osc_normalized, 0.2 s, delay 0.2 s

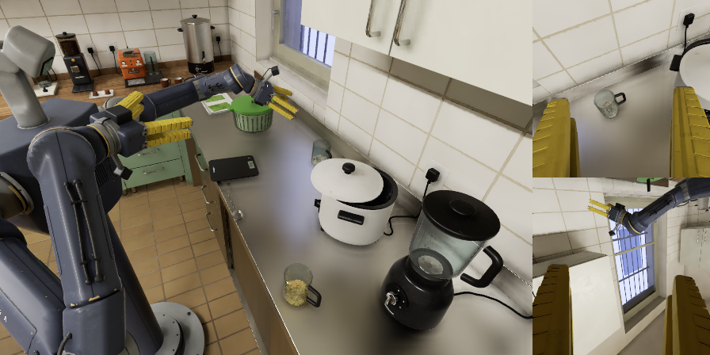R 374 48 521, 17 98 -10, -95 19 23, 110. L 568 565 347, 81 36 -47, 36 -93 -8, 110. Camera 759 -474 802, -22 76 -61, 96 28 0

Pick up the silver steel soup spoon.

[0.000, 0.000, 0.000, 0.000, 0.000, 0.000, -1.00, -0.025, 0.007, -0.076, 0.034, 0.076, -0.031, -1.00]
